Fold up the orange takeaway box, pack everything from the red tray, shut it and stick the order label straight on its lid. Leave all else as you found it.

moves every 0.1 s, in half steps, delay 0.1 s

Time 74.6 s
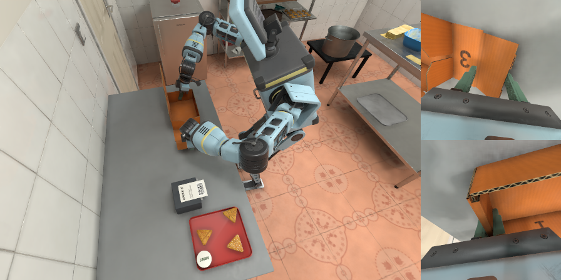C553 R449723495467594492523500403009e493643567 L472721409491593536522538410061e536651344

L485486556512500502500e481498514
L485488556e470488525
L487474548493500501500
L489456540483498502500
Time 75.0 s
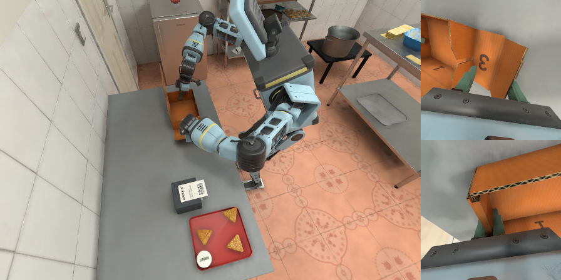C553 R449723495467594492523500403009e493642567 L469716420489588545521547414060e532651347

L488450542480496503500
L488456546479496504500
L487464552479498504500
L486472558480498503500e462450568
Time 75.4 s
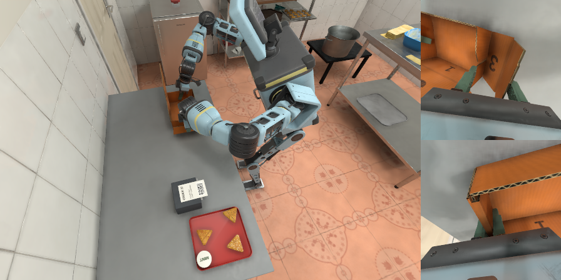C553 R449723495467594492523500403009e493642567 L467707429486594532523534409061e525641356

L482482561481496505500
L481488563480496507500
L480500564480498507500
L478508563482498508500
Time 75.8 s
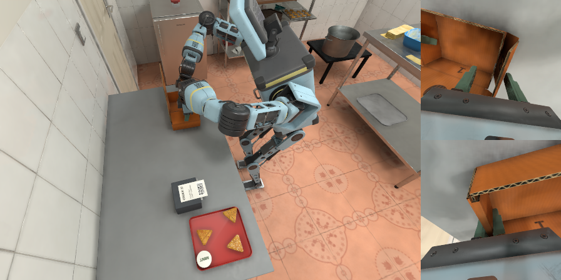C553 R449723495467594492523500403009e493642567 L464702442482597517524520405060e517632372

L477518561485498510500e470490582
L475526557487500511500e474496579
L478544540482500515500e477502574
L479558513477500517460e482506565
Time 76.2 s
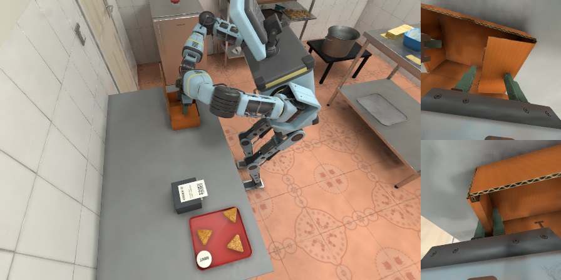C553 R449723495467594492523500403009e493643567 L459705454476597503524509403061e510630390

L483564486471500518460
R501514498500500500500 L486564464469502519460
L489558450468502516460
L489550446472502514471
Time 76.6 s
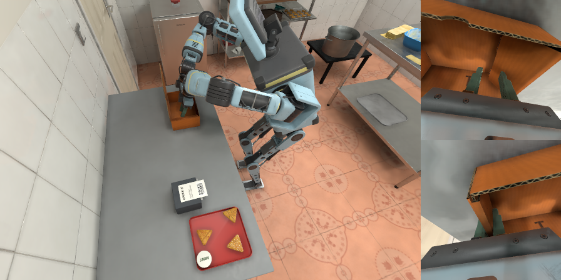C553 R449723495467594492523500403009e493642566 L456717453464592483524491403029e507631402

L493532464483502509500
Le497508496
hold
L499502497500500500500
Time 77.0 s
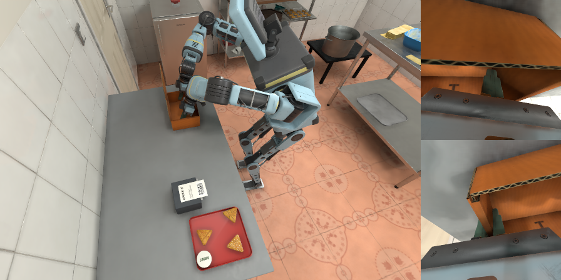C553 R449723495467594492522500403009e493643567 L455723446457586471524479405000e506633405

hold
L498502495
R500514500 L500502484e498510478
R501514503 L504504468e498518458
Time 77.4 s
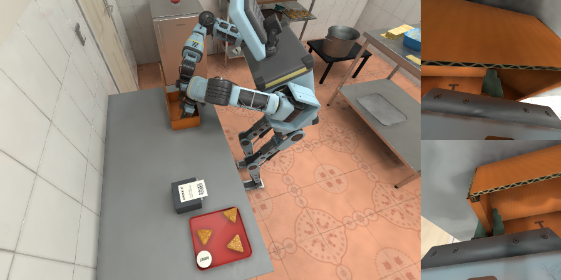C553 R449723495467594492522500403009e493643567 L455724446457586471523480405000e506633405

R499516511 L504506456e502512455
R495516520 L504506452497500501500
R494516527 L503506458
R493516528 L500510468
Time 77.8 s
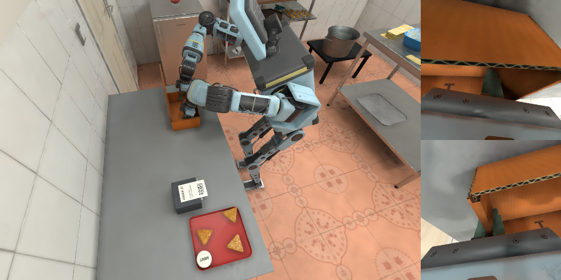C553 R450723494467594491523499403009e493642566 L456723441456586474522482404000e506635397

R494514527 L498516478
L497522480
L497530480495498497500
L497534480
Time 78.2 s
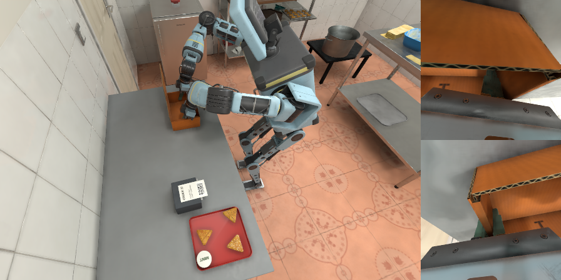C553 R450723494466594491523499403009e493642567 L457724440456586473522482404000e506635396

L498532478
hold
hold
hold
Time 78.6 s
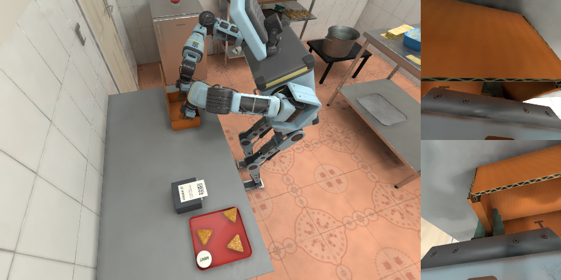C553 R450723494466594491523499403009e493643567 L456725440456586472522480405000e506636397

R495508513 L497510498
R497502501500500500500 L498488512501500498500
R497500498 L511444522513498493500e515468481
R499500497500500500531 L529400521524498490500e532446451
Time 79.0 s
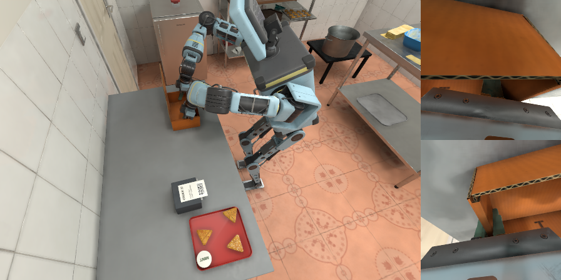C553 R449723494466594491523499403009e493643567 L456724441458586472522480405000e505636397

L545386498529498484500e546444422
L552400469530500480500e555458402
L550438432521504479500
R498494499 L547476400510510483540
